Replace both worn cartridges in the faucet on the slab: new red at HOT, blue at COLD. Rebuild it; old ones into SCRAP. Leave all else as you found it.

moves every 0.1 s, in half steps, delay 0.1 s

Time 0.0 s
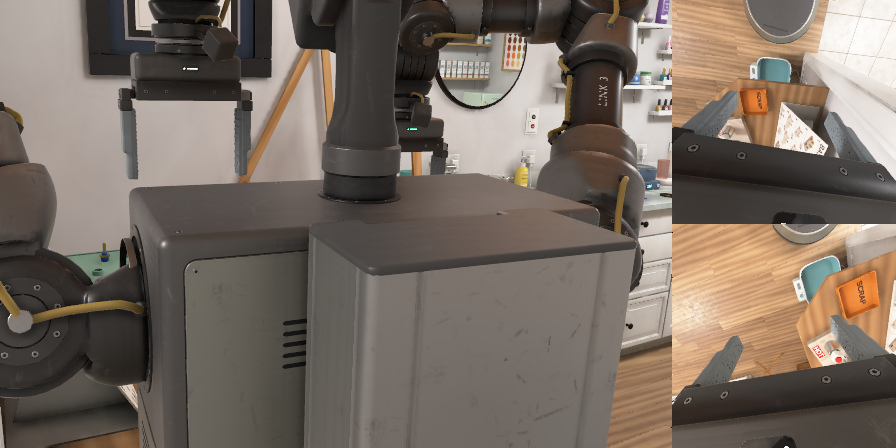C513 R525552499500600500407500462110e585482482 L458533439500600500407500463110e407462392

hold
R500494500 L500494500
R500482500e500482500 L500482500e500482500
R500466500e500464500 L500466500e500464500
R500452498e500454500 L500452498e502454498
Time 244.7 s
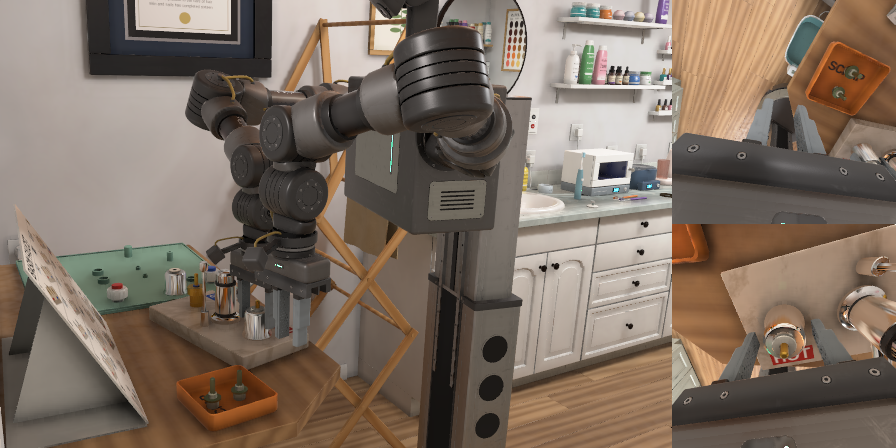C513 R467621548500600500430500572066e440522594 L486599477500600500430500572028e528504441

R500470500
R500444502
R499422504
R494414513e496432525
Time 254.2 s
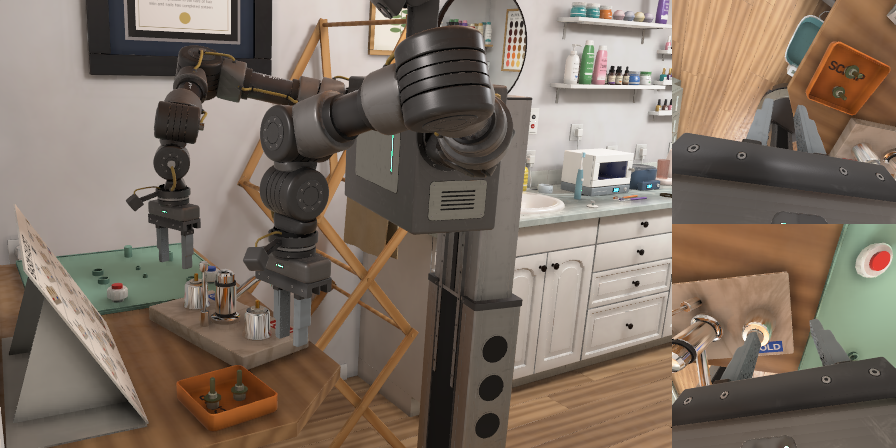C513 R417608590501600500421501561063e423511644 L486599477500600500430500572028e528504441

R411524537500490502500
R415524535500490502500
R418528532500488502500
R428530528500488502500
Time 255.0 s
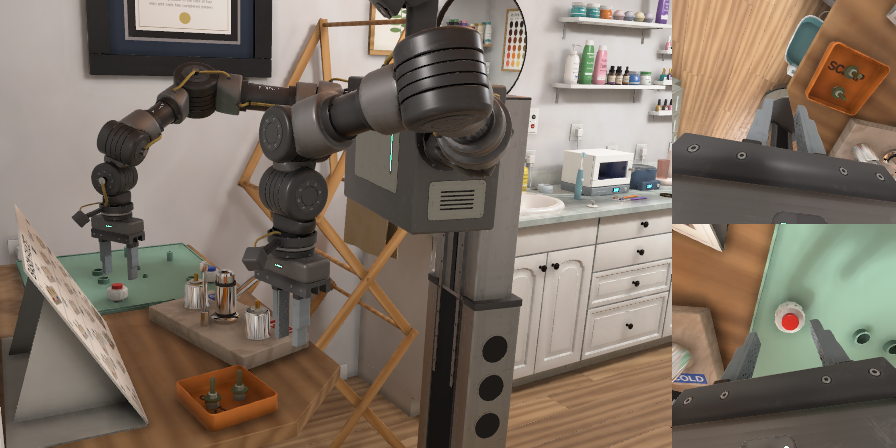C513 R385620603500600500411500546063e421521644 L486599477500600500430500572028e528504441

hold
R500498500498500502500
hold
hold
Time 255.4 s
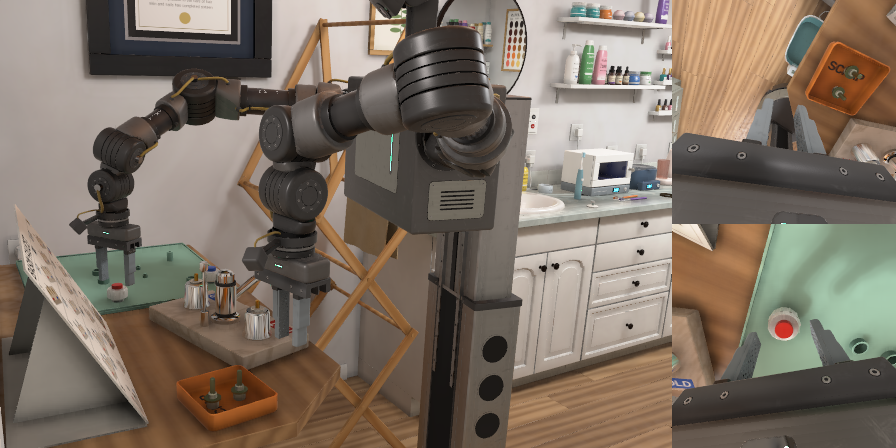C513 R384623603500600500410500543063e421524644 L486599477500600500430500572028e528504441

R500518500
R500536500
R500542500
R500536500e498538498
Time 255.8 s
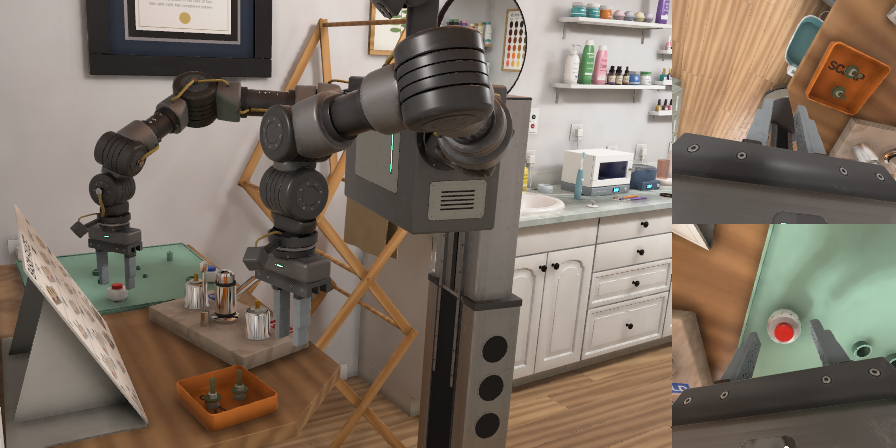C513 R384628603500600500410500544063e421528643 L486599477500600500430500572028e528504441

R500528500
R500520502
R500510500
hold
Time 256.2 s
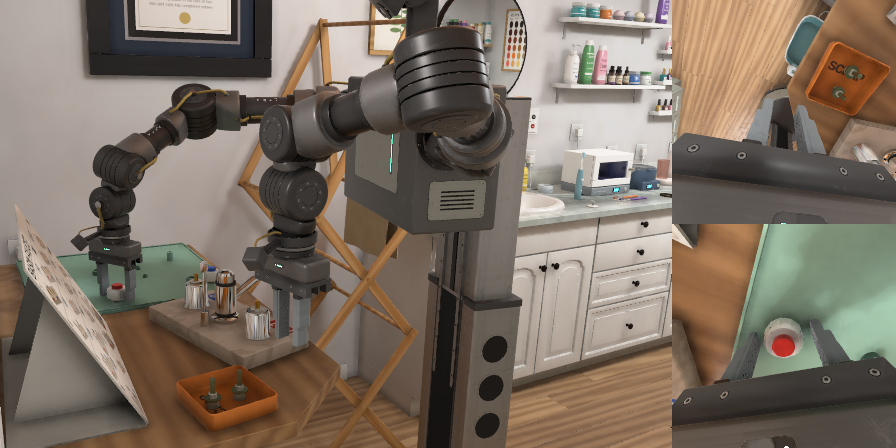C513 R384633603500600500410500543063e421533642 L486599477500600500430500572028e528504441

hold
R500500500500500500470
hold
hold
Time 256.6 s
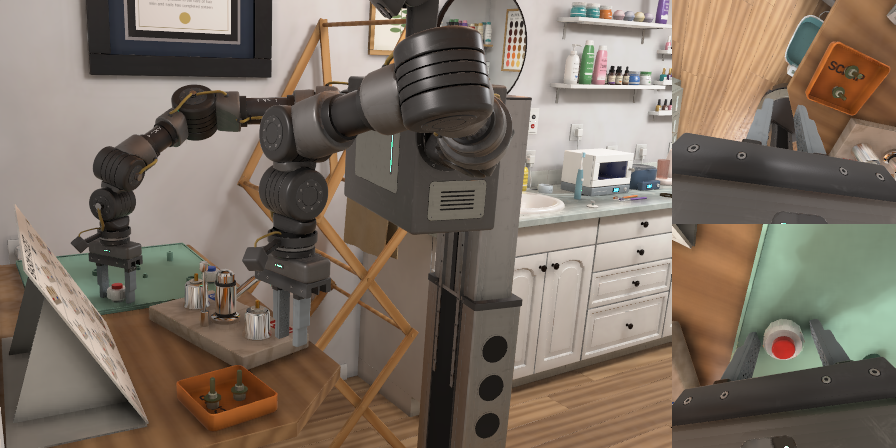C513 R384633603500600500410500543049e421533642 L486599477500600500430500572028e528504441

hold
hold
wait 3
R500480500500502500500
R504462499500506500500
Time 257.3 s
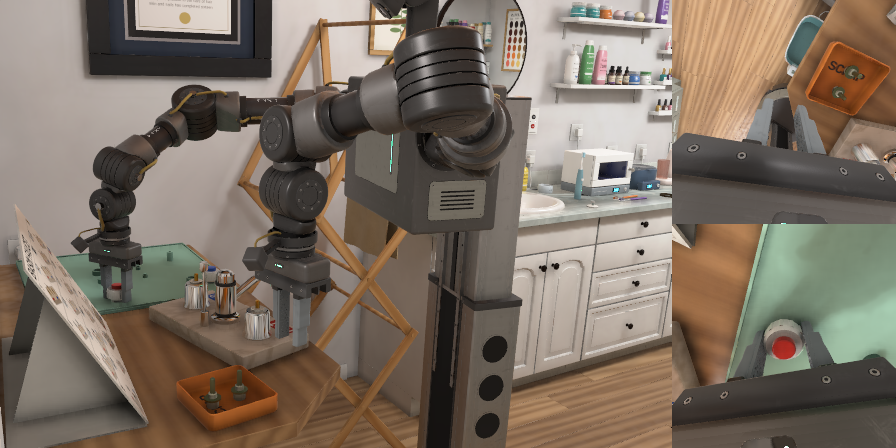C513 R384633603500600500410500544043e421532643 L486599477500600500430500572028e528504441

R513446494500508500500
R530444487500508500500
R551442475500508500500
R570448468502506498500
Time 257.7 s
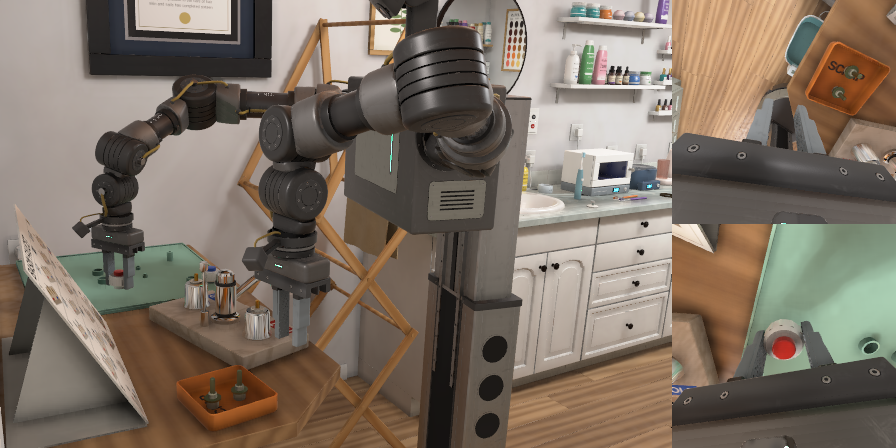C513 R388622602499600500413500549043e421524646 L486599477500600500430500572028e528504441

R582450460502506498500
R590452457500508498500
R592456456500508500500
R590458458500508500500
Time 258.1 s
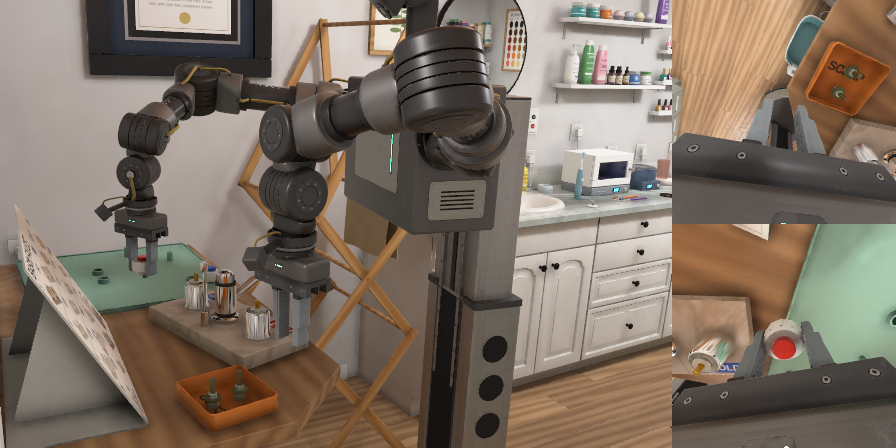C513 R403613594500600500415500552043e421519647 L486599477500600500430500572028e528504441

R592456456500506498500e510454464
R592458454500506498500e513450455
R594462454500508498500e513462455
R596464454500508498500
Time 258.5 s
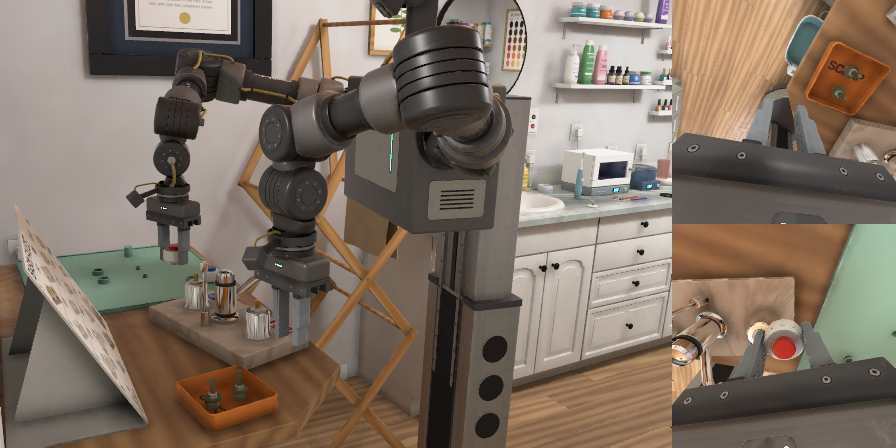C513 R424603584499600500418500557043e424509639 L486599477500600500430500572028e528504441

R596470456500506498500e519466442
R598480453500506500500e525464429
R597490447502508500500e525478421
R591496438502508498500e528494414
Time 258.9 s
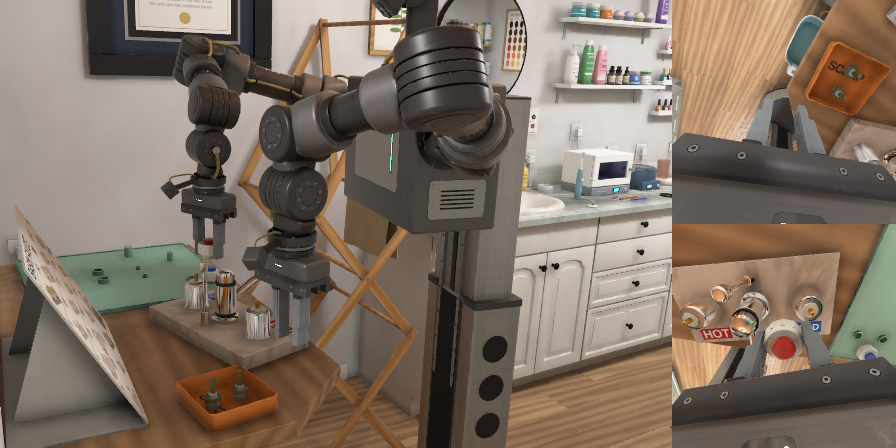C513 R445598574499600500421500562043e428503625 L486599477500600500430500572028e528504441

R579500426500508498500
R565502416500506500500
R555506418500506500500
R546514425498508500500
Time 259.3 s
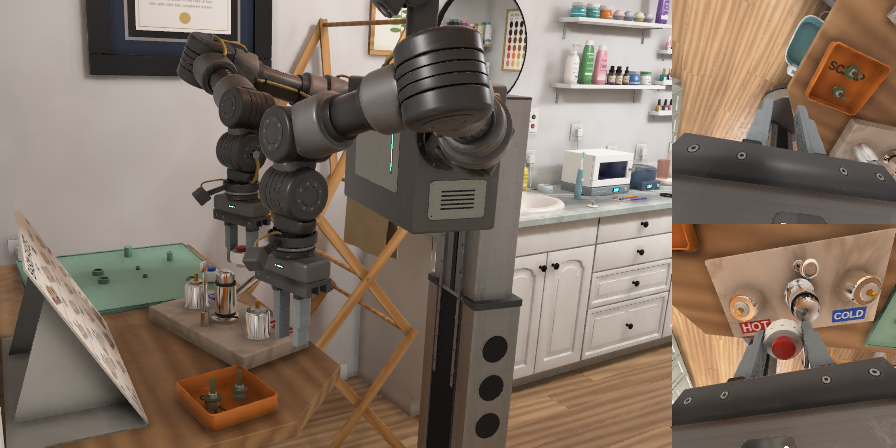C513 R460598558500600501425500566043e436504606 L486599477500600500430500572028e528504441

R533528446498508500500
R521538466498506500500
R508538485498506500500
R501532496500508500500
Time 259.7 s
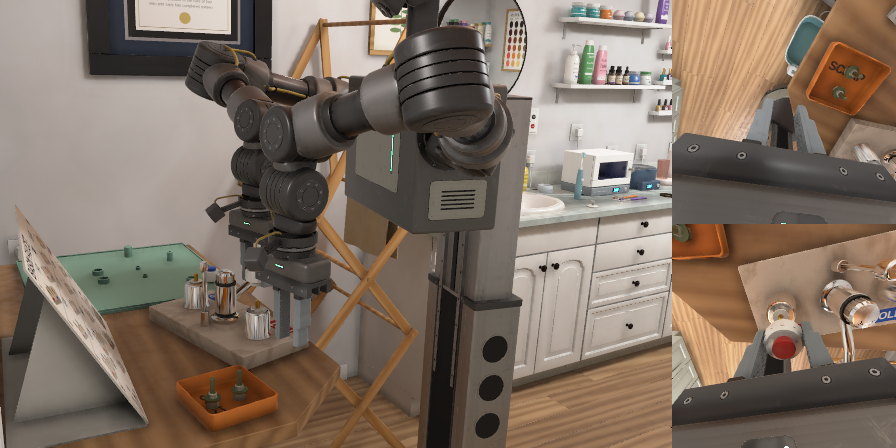C513 R467604548500600500428500569043e440511597 L486599477500600500430500572028e528504441

R500518502
hold
hold
R500498500
